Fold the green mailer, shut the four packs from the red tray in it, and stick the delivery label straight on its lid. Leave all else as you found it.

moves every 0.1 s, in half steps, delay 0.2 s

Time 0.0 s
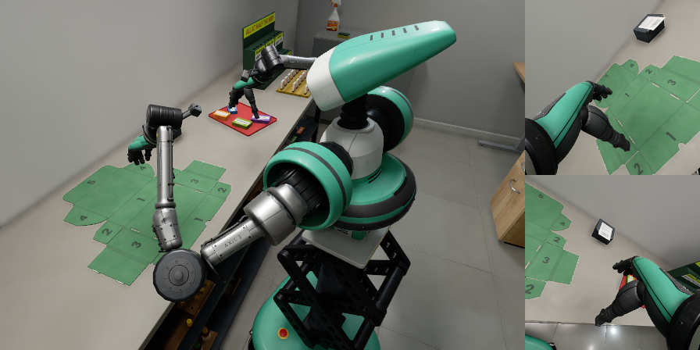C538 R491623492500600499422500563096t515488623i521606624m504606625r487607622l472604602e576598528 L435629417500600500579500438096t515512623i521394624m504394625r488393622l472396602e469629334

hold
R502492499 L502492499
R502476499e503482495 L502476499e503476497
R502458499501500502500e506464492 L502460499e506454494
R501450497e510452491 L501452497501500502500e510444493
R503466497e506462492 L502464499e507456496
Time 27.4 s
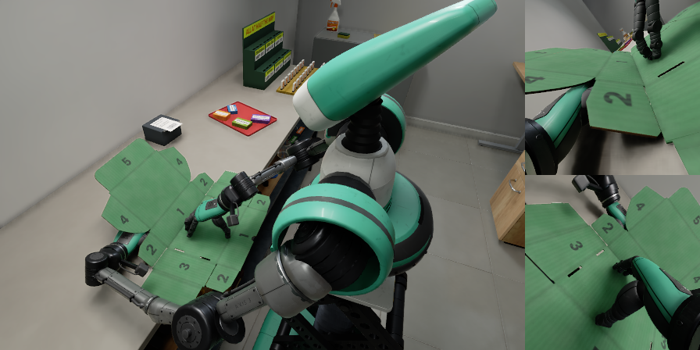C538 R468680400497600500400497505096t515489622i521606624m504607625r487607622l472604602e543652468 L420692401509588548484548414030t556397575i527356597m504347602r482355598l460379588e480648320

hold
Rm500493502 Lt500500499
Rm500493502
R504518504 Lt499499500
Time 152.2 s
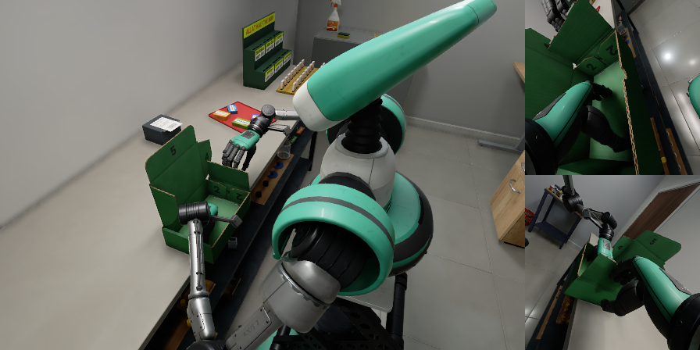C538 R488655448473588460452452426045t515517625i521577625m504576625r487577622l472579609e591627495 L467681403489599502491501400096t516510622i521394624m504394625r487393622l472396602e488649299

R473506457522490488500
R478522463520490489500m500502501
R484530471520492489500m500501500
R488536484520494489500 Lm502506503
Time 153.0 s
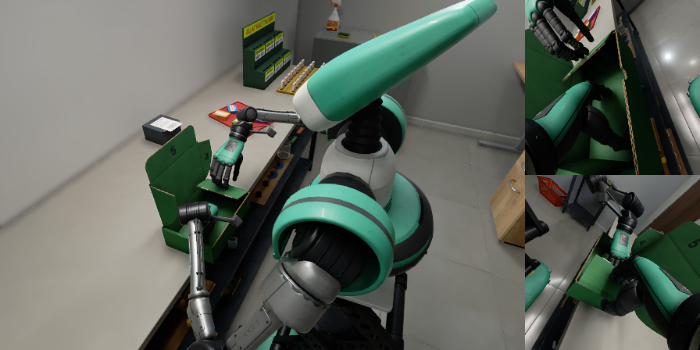C538 R482661437494599487457486411046t515517625i521578625m504577625r487577622l472579609e569634493 L467681403489599502492501400096t516510623i521394624m504394626r487393622l472396602e488649299

R493550496516494493500 Lm502506501
R496552498510496496500i500499500
R497548500
R499528501501500499500i499499500
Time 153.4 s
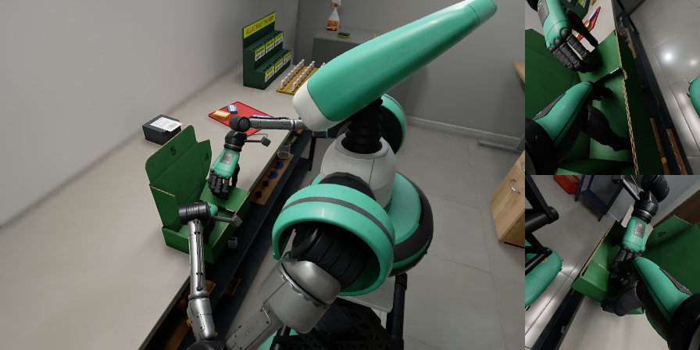C538 R481670435499600499461499408046t515517625i522578625m504577625r487577622l472579609e564636491 L467681403489599502492501400096t516510623i521394624m504394626r487393622l472396602e488649299

Rm501499501
hold
hold
Ri500498500m500498500
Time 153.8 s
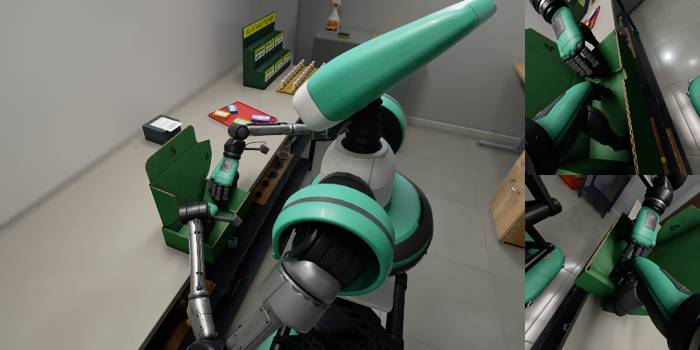C538 R481675435500600500461500408046t515517625i521578625m504578626r487577622l472579609e564637490 L467681403489599502492501400096t516510623i521394624m504394625r487393622l472396602e488649300

Lm502505502
hold
Rt500505500i500499500r500496500l500497500
Rt500506500i500501500m500499499r500495500l500496500
Rr500495500l500496500
Rt500505500r500495500l500496500
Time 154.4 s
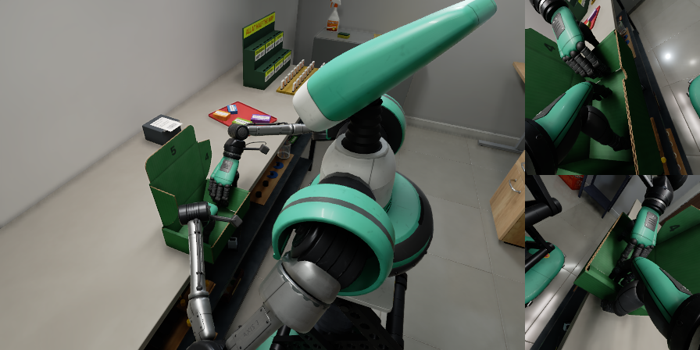C538 R481675435500600500461500408044t515519625i521577625m504577626r487575622l472578609e564637490 L467681403489599502492501400096t516510623i521394624m504394625r487393622l472396602e488649299

Rt500505500r500500499l501495500
R499502501t500507498i500496499m500498499r500498499l501499500
Rt500507498
R499504501t500509498i500494500m500496500r500499500l500501500
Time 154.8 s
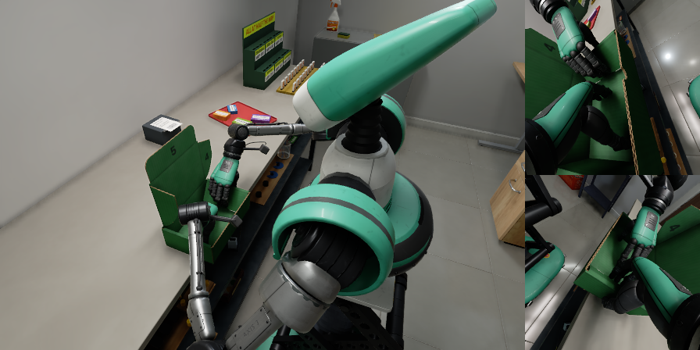C538 R481675435500600500461500408040t515523625i521578625m504577625r487574622l472572609e564637490 L467681403489599502492501400096t516510623i521394624m504394625r487393622l472396602e488649299

R497502503t500509498m500496500r500499500
R498502504t501510498i500495500r500498500 Lm501505502
R498502504t501511497i500495499m500496499r500499500l500499500
R500502506t501512497i500494499m500496499r500499500
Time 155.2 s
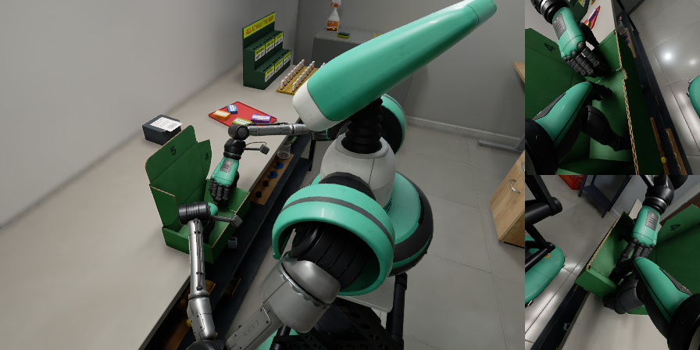C538 R481675436500600500461500408035t515525624i521575625m504575625r487573621l473573609e565637490 L467681403489599502492501400096t516510623i521394624m504394625r487393622l472396602e488649299

R500500506t501512497i500494499m500496499r500499500
R500500506i500494499m500496499l500499500
R501498504t500511497i500493498m500496499r500498500l500498500
R501498504t501512497i499492498m500495499
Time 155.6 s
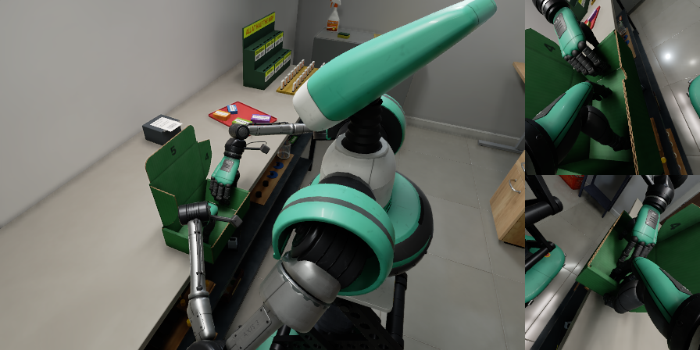C538 R482676437500600500461500408027t516530623i521572625m504572624r487572621l473573609e565637491 L467681403489599502492501400096t516510623i521394624m504394625r487393622l472396602e488649299

R498498504t501512497
R498498504t501513496i500493499m500496499r500498500l500499500
R500498506t501514496i500491499m500495499l500498500
R500498506t502514495i500490498m500494499r500498500 Lm502505501
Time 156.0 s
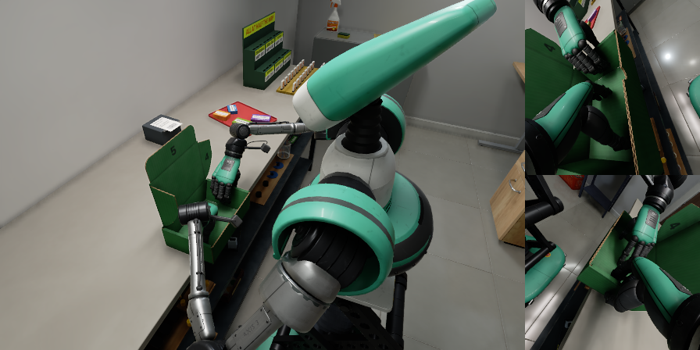C538 R482675438500600500461500408021t515534623i521570624m504570624r487570621l473571609e566637491 L467681403489599502492501400096t516510623i521394624m504394625r487393622l472396602e488649299

R500498506t502515495i499489498m500493499r501497499l500498500
R500498506t502516494i499487497m500492498l500498500
Rt502517494r500497499 Lm502505502
Rt502519493i500485496m500491497
